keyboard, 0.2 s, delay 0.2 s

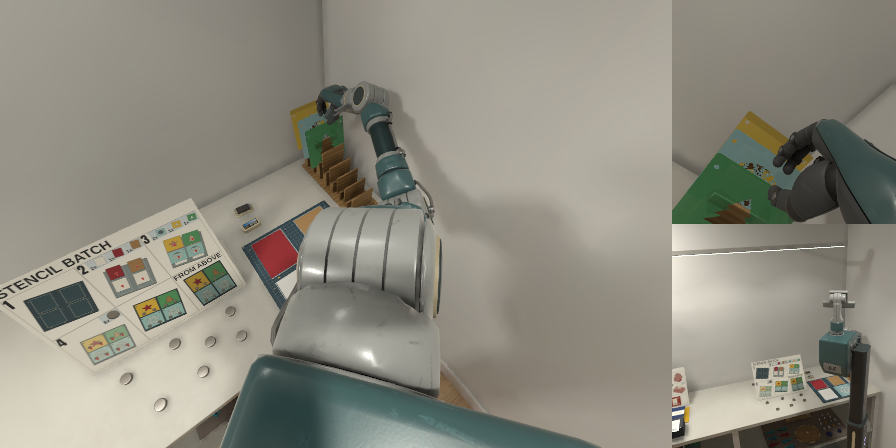R -31 529 746, -23 92 32, -55 -39 74, 20, tips 14 30 124, 23 65 125, 6 64 126, -10 40 66, -22 39 59. Base. Head -77 57. Camera 786, 0 84 55, 100 0 0

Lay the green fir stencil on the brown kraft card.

> x1
